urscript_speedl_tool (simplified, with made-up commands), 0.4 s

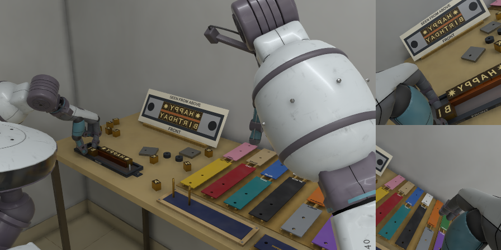R 176 275 670, 0 100 0, 64 0 77, 119, tips 21 -14 152, 30 130 154, 6 130 155. L -329 530 1088, 3 100 3, -55 4 -83, 8, tips 22 -38 153, 24 -77 154, 9 -56 79. Base. Camera 562, 0 38 92, 100 -1 0

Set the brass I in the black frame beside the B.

right: speedl(in_tool([0.000, 0.000, 0.000, 0.00, 0.00, 0.00]), a=5)
right: rq_move(0)
right: set_thumb([0.000, 0.000, 0.000])
right: set_index([0.000, 0.000, 0.000])
right: set_middle([0.000, 0.000, 0.000])
left: speedl(in_tool([0.021, 0.002, 0.003, 0.00, 0.00, 0.00]), a=5)
left: rq_move(255)
left: set_thumb([0.000, 0.000, 0.000])
left: set_index([0.000, 0.000, 0.000])
left: set_middle([0.000, 0.000, 0.000])
set_base([0.000, 0.000, 0.000])
